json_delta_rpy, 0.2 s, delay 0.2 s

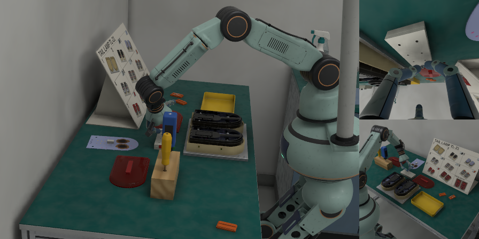R 510 47 54, -16 -57 -81, 73 -62 29, 76, tips 0 -4 144, 19 11 147, -98 57 126. Base. Camera 321 1789 871, 7 -91 -40, -99 -10 6

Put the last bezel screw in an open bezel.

{"arm": {"position": {"x": -1.7, "y": 13.1, "z": 0.2}, "rotation": {"roll": 5.5, "pitch": -2.7, "yaw": -0.6}, "grip": 0.53, "index": {"index_x": -1.0, "index_y": -0.4, "index_z": 0.2}}}
